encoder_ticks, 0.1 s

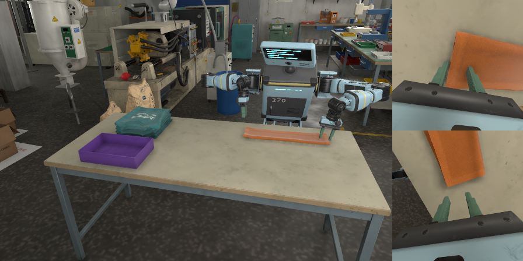R joints 136 66 -88 131 97 -89 -20, 422 -263 109, 15 8 -99, 99 -9 14, 37. L joints 133 55 -103 118 96 -76 60, 464 227 20, 0 -13 -99, -3 -99 13, 43. Torso joints 301. Base. Camera 2094 -105 788, -87 -25 -43, -26 96 -3
3599,2800,1049,3537,3151,1030,1823,37,3566,2677,874,3390,3138,1182,2728,43,301,0,0,2048

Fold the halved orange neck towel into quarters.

3599,2800,1049,3536,3151,1030,1823,37,3567,2676,874,3390,3139,1181,2727,40,301,0,0,2048
